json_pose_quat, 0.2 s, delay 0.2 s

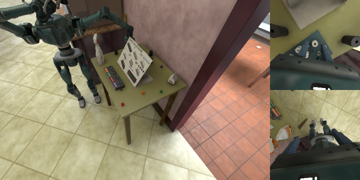R 288 16 381, 0 0 -100, 0 -100 0, 110. L 191 680 71, 21 -14 -97, -56 -83 0, 42. Base. Camera 1412 316 907, -59 21 -78, 33 94 1
{"right": {"position": [0.288, 0.016, 0.381], "rotation": [0.001, -1.000, 0.000, 0.000], "gripper": 0.110}, "left": {"position": [0.191, 0.680, 0.071], "rotation": [0.037, 0.949, -0.290, 0.122], "gripper": 0.042}, "base": [0.000, 0.000, 0.000]}

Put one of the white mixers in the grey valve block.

{"left": {"position": [0.192, 0.679, 0.069], "rotation": [0.038, 0.947, -0.295, 0.122]}}
